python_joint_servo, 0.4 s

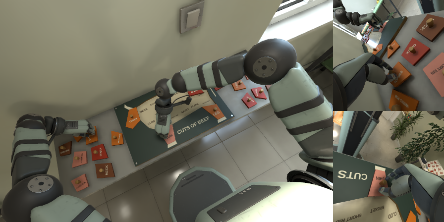R joints 118 -6 35 82 -9 -57 -108, 412 60 38, -1 -2 -100, -78 62 0, 14, tips 12 21 105, 13 58 106, 6 37 62, -9 34 55. L joints 106 35 25 45 17 -82 -137, 552 361 38, 0 0 -100, 17 98 0, 3, tips 13 -28 104, 13 -51 105, 5 -37 60, -8 -34 53. Torso joints 727. Base. Camera 231 108 649, 40 -13 -91, -44 -90 -6
right.servo_j([2.054, -0.100, 0.609, 1.424, -0.149, -1.002, -1.877])
right.gripper.move(0.014)
right.move_thumb(0.012, 0.021, 0.105)
right.move_index(0.013, 0.058, 0.106)
right.move_middle(0.006, 0.037, 0.062)
right.move_ring(-0.009, 0.034, 0.055)
left.servo_j([1.856, 0.609, 0.441, 0.783, 0.301, -1.430, -2.394])
left.gripper.move(0.003)
left.move_thumb(0.013, -0.028, 0.104)
left.move_index(0.013, -0.051, 0.105)
left.move_middle(0.005, -0.037, 0.060)
left.move_ring(-0.008, -0.034, 0.053)
torso.move(0.727)
base.move(0.000, 0.000, 0.000)

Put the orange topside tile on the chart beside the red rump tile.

right.servo_j([2.107, -0.070, 0.632, 1.459, -0.147, -1.018, -1.844])
right.move_thumb(0.012, 0.020, 0.105)
right.move_middle(0.006, 0.037, 0.061)
right.move_ring(-0.009, 0.034, 0.056)
left.servo_j([2.039, 0.682, 0.546, 1.070, 0.485, -1.199, -2.290])
left.gripper.move(0.000)
left.move_thumb(0.013, -0.031, 0.104)
left.move_index(0.013, -0.049, 0.104)
